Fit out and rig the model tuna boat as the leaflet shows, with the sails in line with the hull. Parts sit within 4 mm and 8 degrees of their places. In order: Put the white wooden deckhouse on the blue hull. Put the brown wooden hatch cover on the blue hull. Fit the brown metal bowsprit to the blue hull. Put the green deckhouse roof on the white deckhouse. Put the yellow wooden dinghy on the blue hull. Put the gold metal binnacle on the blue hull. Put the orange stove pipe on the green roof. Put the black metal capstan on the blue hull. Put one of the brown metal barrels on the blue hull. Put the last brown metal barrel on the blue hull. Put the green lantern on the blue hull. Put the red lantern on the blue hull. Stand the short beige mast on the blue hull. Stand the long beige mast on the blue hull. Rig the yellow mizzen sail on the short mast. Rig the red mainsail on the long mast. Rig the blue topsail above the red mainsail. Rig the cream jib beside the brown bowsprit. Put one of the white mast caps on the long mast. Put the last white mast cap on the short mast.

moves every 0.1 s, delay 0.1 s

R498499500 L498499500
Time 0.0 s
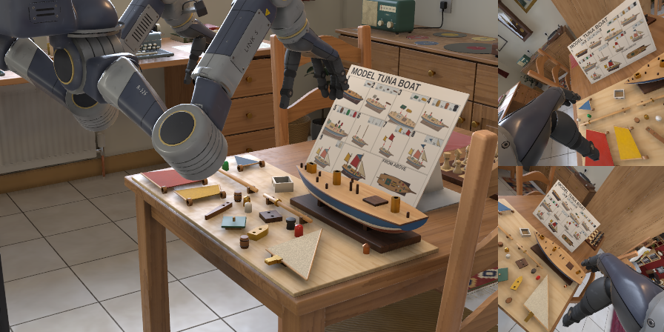C519 R526578581500600500573500569096t515488623i521606624m504606625r487607622l472604602e477579516 L475587674500600500427500432096t515512623i521394624m504394625r487393622l472396602e419589616

B500497498
B502488493
B503476487
B504465481
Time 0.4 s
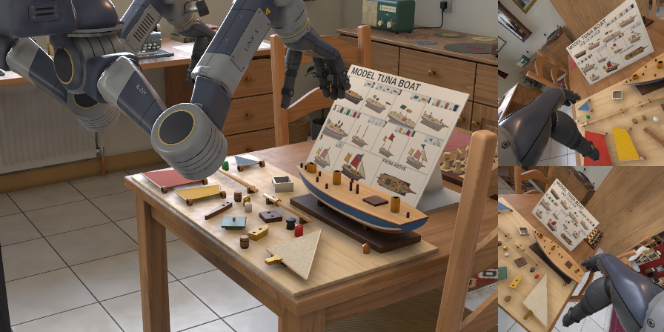C519 R527577578500600499574500568096t515488623i521606624m504606625r487607622l472604602e478579513 L478587671500600500426500433096t515512623i521394624m504394625r487393622l472396602e421589614

B505456476
B506450472
B506446470
B506446470
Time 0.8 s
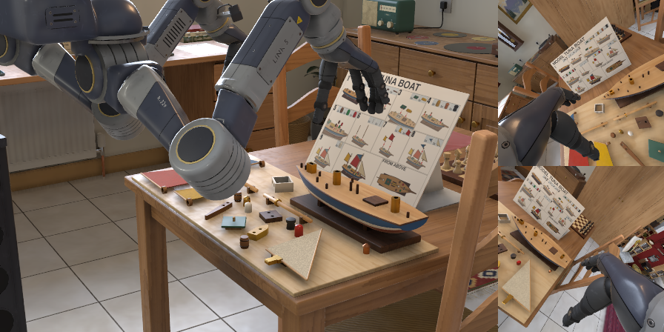C519 R542578552500600500579500562096t515488623i521606624m504606625r487607622l472604602e486579495 L499587649500600500421500438096t515512623i521394624m504394625r487393622l472396602e436589599

B506449471
B506454474
B505462478
B503472484
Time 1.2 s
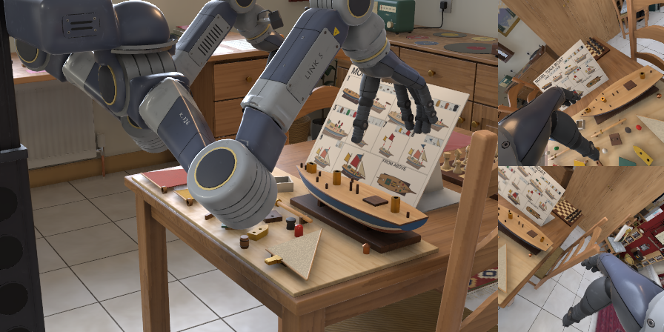C519 R554578524500600500584500555096t515488623i521606624m504606625r487607622l472604602e494579471 L520587624500600500416500445096t515512623i521394624m504394625r487393622l472396602e453589580

B502483490
hold
hold
hold
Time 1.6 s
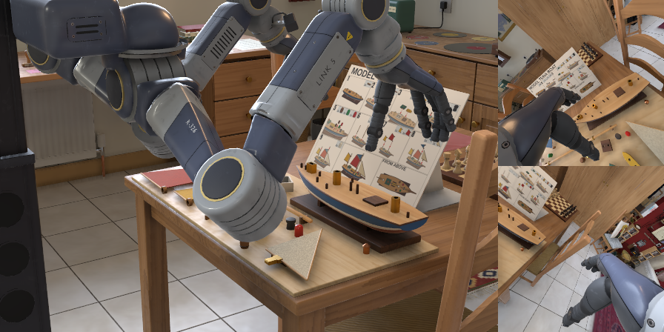C519 R557578516500600500585500553096t515488623i521606624m504606625r487607622l472604602e496579462 L525587617500600500415500447096t515512623i521394624m504394625r487393622l472396602e459589572

hold
R501501497 L501500497
hold
hold
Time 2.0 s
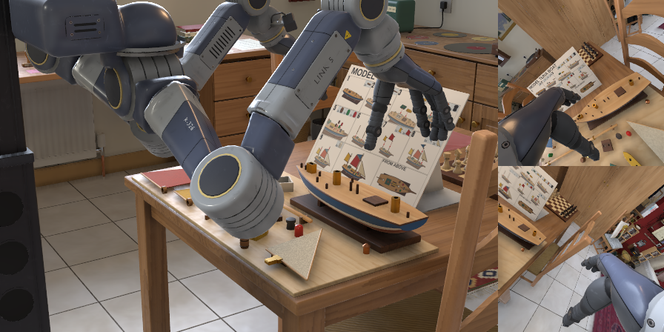C519 R557578516500600500585500553096t515488623i521606624m504606625r487607622l472604602e496579462 L525587618500600500415500447096t515512623i521394624m504394625r487393622l472396602e459589572

hold
R498499501
R499502500e500504500 L498503500e500503500
R499509500e500510500 L499509499e500509500
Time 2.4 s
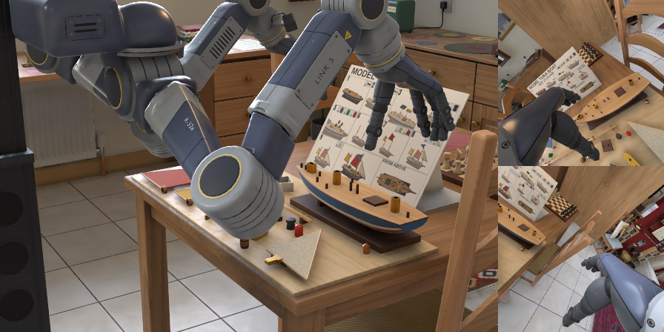C519 R557578516500600500585500553096t515488623i521606624m504606625r487607622l472604602e496579462 L525587618500600500415500447096t515512623i521394624m504394625r487393622l472396602e459589572

R499513500e500514500 L499513500e501513500
R498510500e501512500 L499511501e501511500
R498504501 Le501505500
R498500501
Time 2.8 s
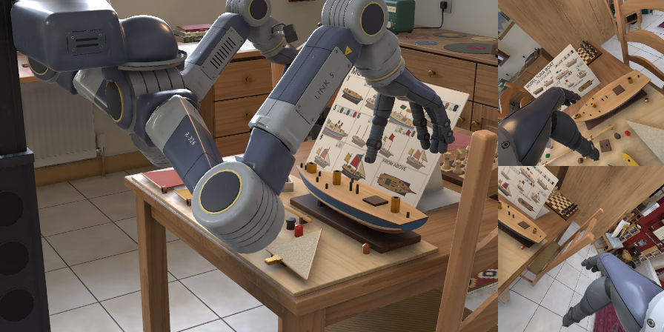C519 R557583516500600500585500553096t515488623i521606624m504606625r487607622l472604602e496584462 L525592618500600500415500447096t515512623i521394624m504394625r487393622l472396602e459594572

hold
hold
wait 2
L499498501
L500495504500500498500
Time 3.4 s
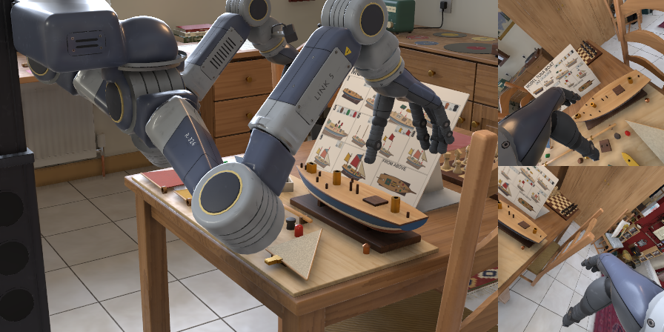C519 R557583516500600500585500553096t515488623i521606624m504606625r487607622l472604602e496585462 L525592618500600500415500447096t515512623i521394624m504394625r487393622l472396602e459594572

L502491508500500496500e505502509
L504487511501499494500e508503514
L505483515501499493500e509502516
L506480517501500492500e511502520
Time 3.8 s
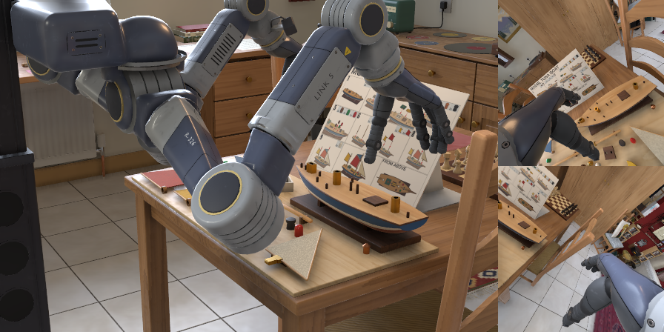C519 R557583516500600500585500553096t515488623i521606624m504606625r487607622l472604602e496585462 L527588621506600501416506447096t515512623i521394624m504394625r487393622l472396602e461595575

L506476520502500490500e513502524
L506473523503500489500e513503528
L505470524504500489500e513503532
L504469524505501489500e512503536
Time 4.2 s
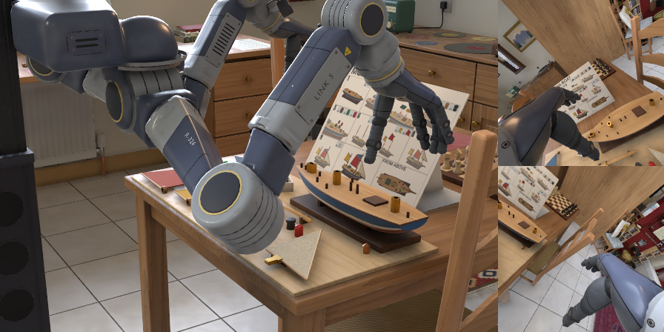C519 R557583516500600500585500553096t515488623i521606624m504606625r487607622l472604602e496585462 L531577630521598505417520447096t515512623i521394624m504394625r487393622l472396602e466595585

L502469524506502489500e510504540
L500469524507503489500e508504544
L499472522508504490500e505504547
L497475520509504492500e502504549
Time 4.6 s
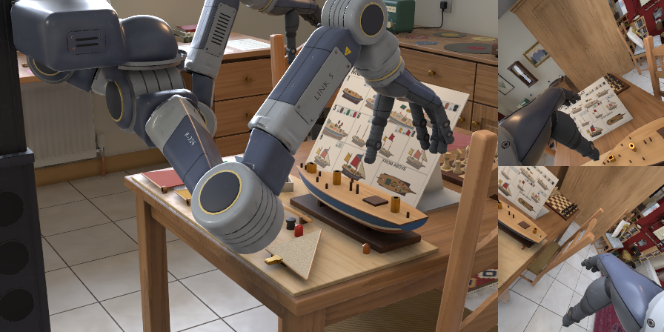C519 R557583516500600500585500553096t515488623i521606624m504606625r487607622l472604602e496585462 L533563641536592513420538453096t515512623i521394624m504394625r487393622l472396602e471597603

L496479518510505494500e498504551
L495485516511506496500e493504552
L493493515511507499500e488504552
L492501513510507502500e484503552
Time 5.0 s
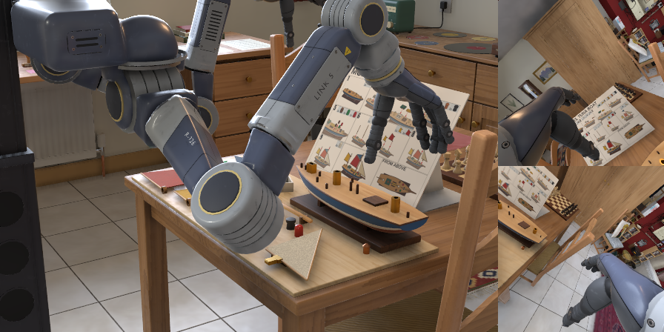C519 R557583516500600500585500553096t515488623i521606624m504606625r487607622l472604602e496585462 L533555649544586525420550467096t515512623i521394624m504394625r487393622l472396602e471598625

L491509512509507504500e480503551
L490516512508507506500e475503549
L488523512506506508500e471502546
L486529513502505509500e468502542
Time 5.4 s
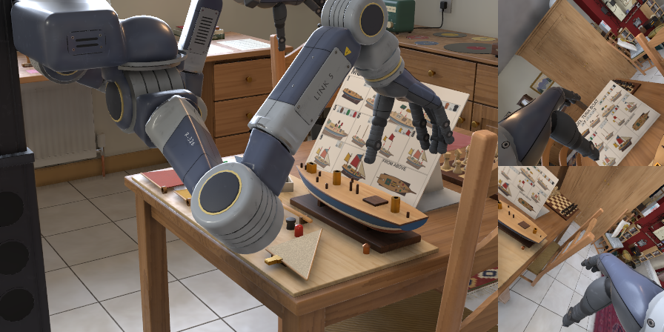C519 R557583516500600500585500553096t515488623i521606624m504606625r487607622l472604602e496585462 L529560654540585533414547482096t515512623i521394624m504394625r487393622l472396602e462599647

L484534514499503509500e465504537
L483538515496501509500e463504532
L481539514494500509500e462504528
L478540512492499510500e463504524
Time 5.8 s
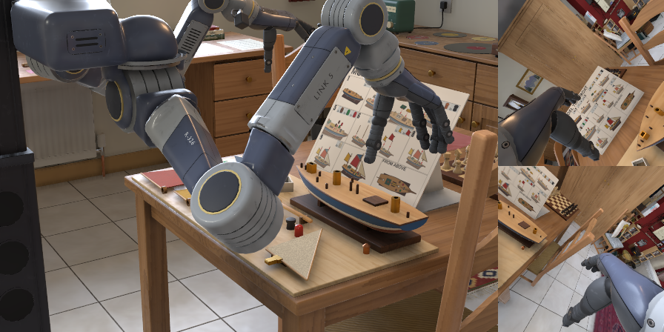C519 R557583516500600500585500553096t515488623i521606624m504606625r487607622l472604602e496585462 L522576660529591530407535484096t515512623i521394624m504394625r487393622l472396602e447601664

L477539510491498510500e464503520
L476537508491498509500e465503516
L476535506491498508500e467503512
L477533504491498508500e470503509
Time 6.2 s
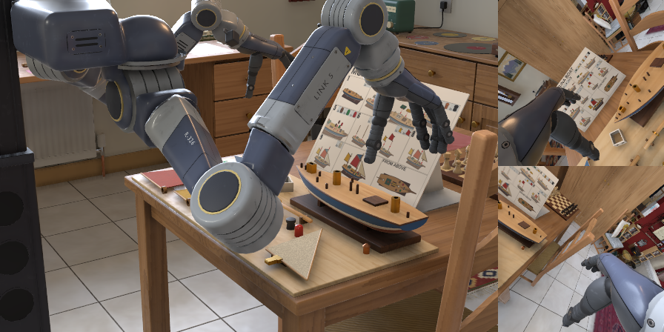C519 R557583516500600500585500553096t515488623i521606624m504606625r487607622l472604602e496585462 L512594664515597518404519479096t515512623i521394624m504394625r487393622l472396602e431603673

L478528503491498507500e473502507
L480524502492497506500e477501505
L482520500493497506500e481501504
L485516499494498505500e485501502
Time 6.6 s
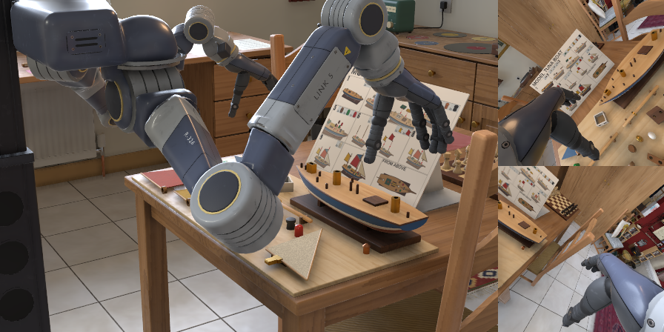C519 R557583516500600500585500553096t515488623i521606624m504606625r487607622l472604602e496585462 L503606664505600506404506473096t515512623i521394624m504394625r487393622l472396602e418604676

L488512499495499503500e488501501
L492507500497499502500e492500501
L496503500e497499501
hold
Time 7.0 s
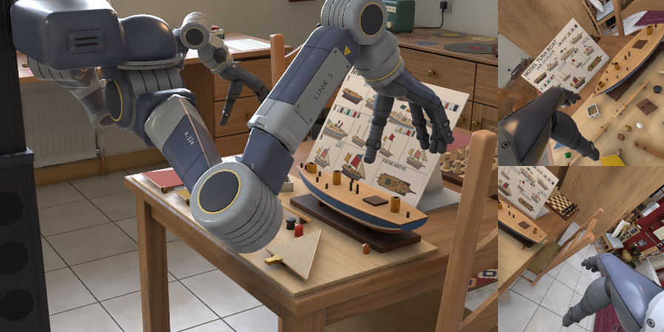C519 R557583516500600500585500553096t515488623i521606624m504606625r487607622l472604602e496585462 L499611664500600500404500471096t515512623i521394624m504394625r487393622l472396602e413604677

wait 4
L498499500
hold
L498499500
hold
hold
hold
Lr500501500
Li501500500m501500500r500518501l500505503
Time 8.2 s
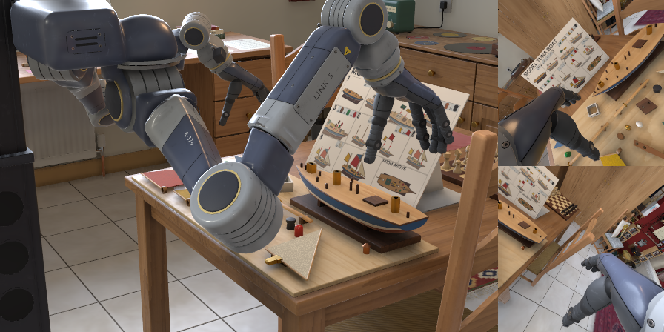C519 R557583516500600500585500553096t515488623i521606624m504606625r487607622l472604602e496585462 L498611664500600500404500471096t515512623i521394624m504394625r487393622l472396602e412604677

Li502500500r501548490l503533506
Li502500500m502500500r502562461l507560489
Lr502542450l507556460
Lr501516459l502528455
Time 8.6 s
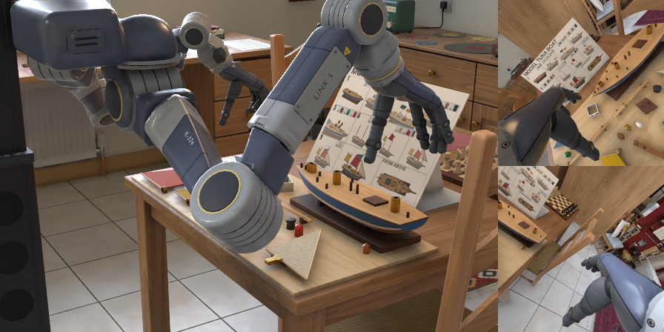C519 R557583516500600500585500553096t515488623i521606624m504606625r487607622l472604602e496585462 L498611664500600500404500471096t515512623i523395624m506394625r489454596l477447601e412604677

Ll500503472
Ll501499493
L499500500t500498501i501502501m500502500r501500497l501500496
L503506502500501500500t500495501i500504501
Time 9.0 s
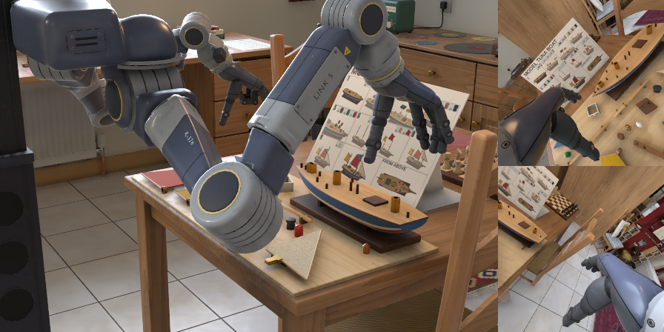C519 R557583516500600500585500553096t515488623i521606624m504606625r487607622l472604602e496585462 L498611664500600500404500471096t515512623i523394624m506394625r490460568l479461563e412604677

L507512505500502500500t500498501i500504501m500502500r500500499
R499499500 L509515507499502500500t500493502i500503501m500503500l500500499
L510516507500502500500t500484503i500506502m500508501r500500498l500500497
L510516507500502499500t500497500i500503500m500505500r500499500l500500499
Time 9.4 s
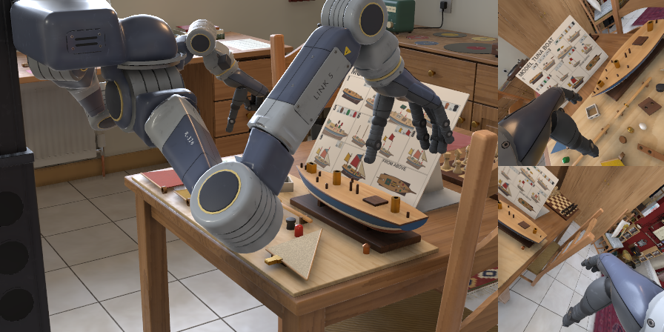C519 R557583516500600500585500553096t515488623i521606624m504606625r487607622l472604602e496585462 L502616666499600500404499474093t515506625i524399626m506397625r490460566l479461560e412606676

L509515507500502499500t500492501i500504501m500504500r500500499
L509515506500502500500t500506498i500496498r500500501l500500501
L510515506500502500500t500501499i500499498m500505500
L510515507500502499500t500502499i500502498
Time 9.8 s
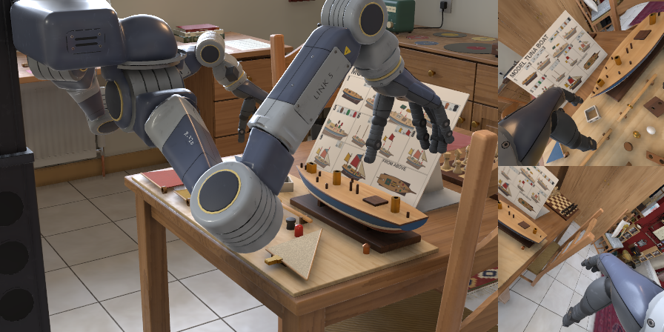C519 R557583516500600500585500553096t515488623i521606624m504606625r487607622l472604602e496585462 L507623669499600500403499477082t515500625i523404627m506403625r490460565l478461559e413608674

L509516507500502499500t500498500i500505499m500505500
L509516506500502500500t500497500i501501499m500504500
L509515506500502500500i501503500m500505500
L510515507500502499500t500497500i500503500e503500500
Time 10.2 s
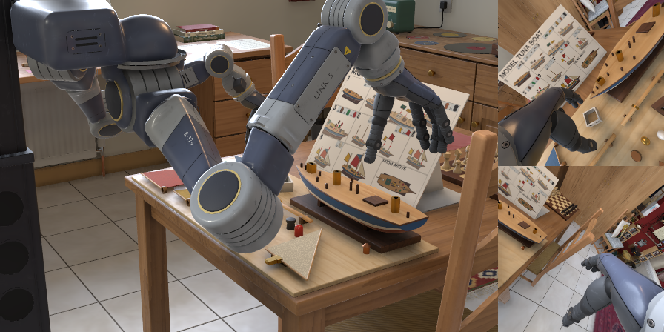C519 R557583516500600500585500553096t515488623i521606624m504606625r487607622l472604602e496585462 L511630672500600500402499480076t515499625i524407626m506409625r490460566l478461559e414610672

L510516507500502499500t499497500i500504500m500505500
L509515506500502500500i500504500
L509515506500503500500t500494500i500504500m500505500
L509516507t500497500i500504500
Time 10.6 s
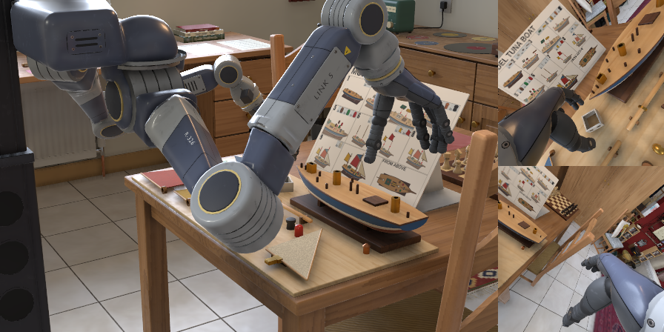C519 R557583516500600500585500553096t515488623i521606624m504606625r487607622l472604602e496585462 L516637674499600499401499483067t515496625i524412626m506415626r490460566l478461559e416610672

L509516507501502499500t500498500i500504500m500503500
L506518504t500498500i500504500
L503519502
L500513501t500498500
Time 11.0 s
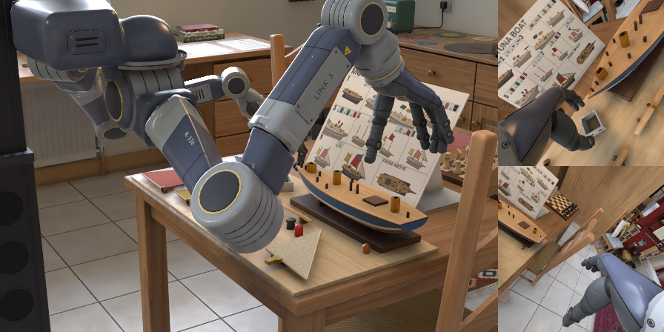C519 R557583516500600500585500553096t515488623i521606624m504606625r487607622l472604602e496585462 L520645677500600500401500486059t515492625i524417626m506418626r490460566l478461559e418611671

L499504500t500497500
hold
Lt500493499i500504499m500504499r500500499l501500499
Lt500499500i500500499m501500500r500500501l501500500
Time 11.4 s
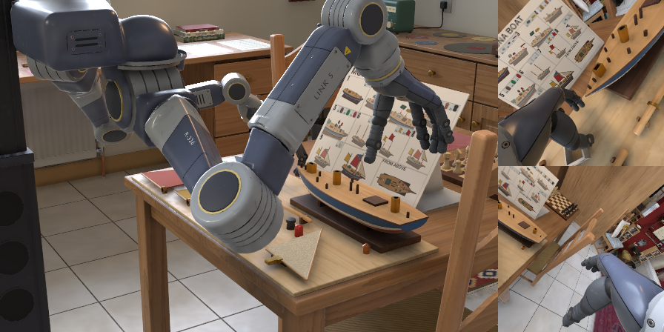C519 R557583516500600500585500553096t515488623i521606624m504606625r487607622l472604602e496585462 L520647677500600500401500486056t515489625i524418626m506418626r490460566l478461559e418613670

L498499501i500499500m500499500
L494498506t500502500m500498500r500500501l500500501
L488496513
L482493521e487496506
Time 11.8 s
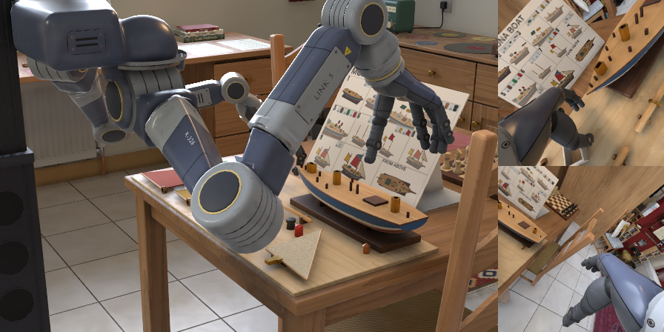C519 R557583516500600500585500553096t515488623i521606624m504606625r487607622l472604602e496585462 L518647679500600500401500486055t515488625i524418625m506418625r490460566l479461559e417613670

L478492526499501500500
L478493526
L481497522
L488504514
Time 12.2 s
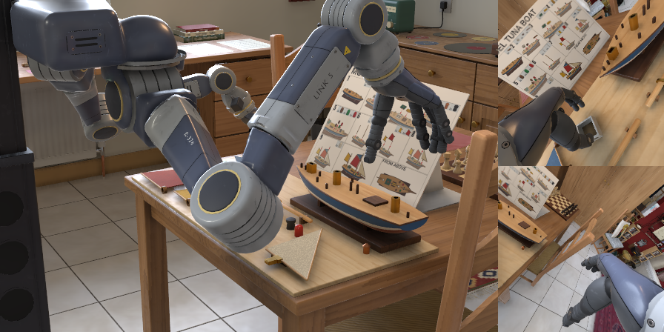C519 R557583516500600500585500553096t515488623i521606624m504606625r487607622l472604602e496585462 L510644689500600500401500487055t515488624i524418625m506418625r490460566l479461560e411612672

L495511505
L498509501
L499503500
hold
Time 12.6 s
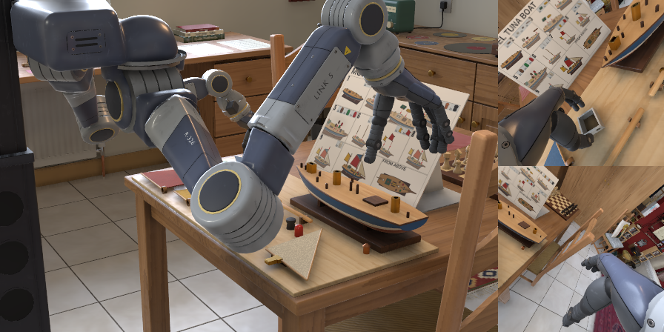C519 R557583516500600500585500553096t515488623i521606624m504606625r487607622l472604602e496585462 L508647692500600499401500487055t515488624i524418625m506418625r490460566l479461560e409613671

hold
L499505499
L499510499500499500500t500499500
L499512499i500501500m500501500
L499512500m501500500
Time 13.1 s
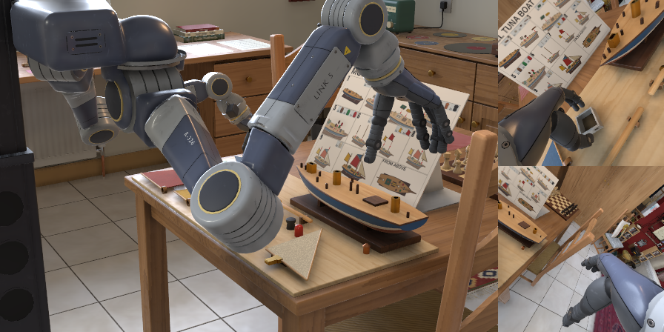C519 R557583516500600500585500553096t515488623i521606624m504606625r487607622l472604602e496585462 L508650691500600499401500486055t515488624i524418625m506418625r490460566l479461560e409614670

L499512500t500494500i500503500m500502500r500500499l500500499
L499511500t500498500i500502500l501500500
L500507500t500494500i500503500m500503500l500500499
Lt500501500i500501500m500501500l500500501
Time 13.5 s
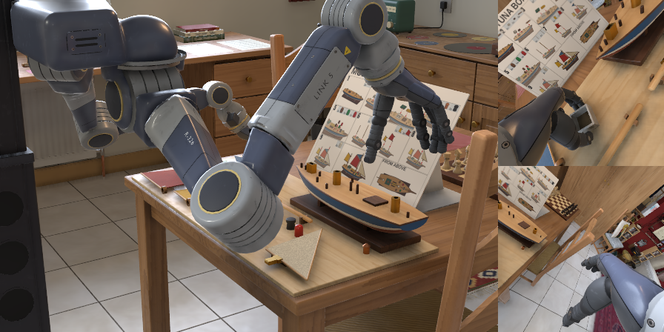C519 R557583516500600500585500553096t515488623i521606624m504606625r487607622l472604602e496585462 L508655691500600499401500486049t515484624i524420625m506420625r490460566l479461559e408616668

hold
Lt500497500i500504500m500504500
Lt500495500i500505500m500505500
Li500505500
